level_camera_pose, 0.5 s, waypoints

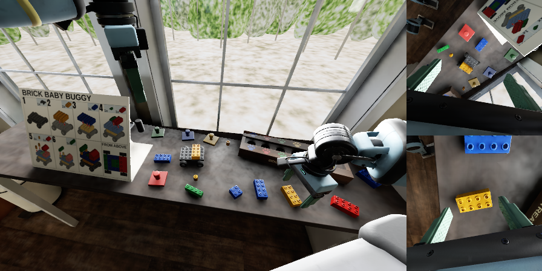R 293 446 233, 0 100 -1, -18 1 98, 81. L -161 153 347, -1 100 0, -42 0 91, 110. Base. Camera 1292, 0 67 74, 100 0 0
R573611308500600499482501598081 L460538337499600500458500591110 B500500500

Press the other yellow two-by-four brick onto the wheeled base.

R573619308500600500482501598044
